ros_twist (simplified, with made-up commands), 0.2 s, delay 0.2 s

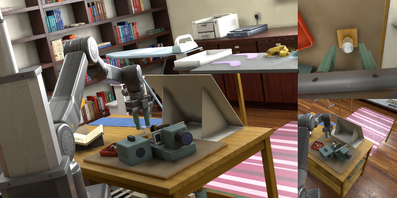R 720 -262 90, 0 0 -100, 64 -77 0, 43. Base. Camera -1244 -298 623, 98 -1 -21, -5 -98 -19

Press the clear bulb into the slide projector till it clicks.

twist: {linear: {x: -0.002, y: 0.000, z: -0.010}, angular: {x: 0.00, y: 0.00, z: 0.00}}
gripper: {position: 0.043}
cmd_vel: {linear: {x: 0.000, y: 0.000}, angular: {z: 0.00}}
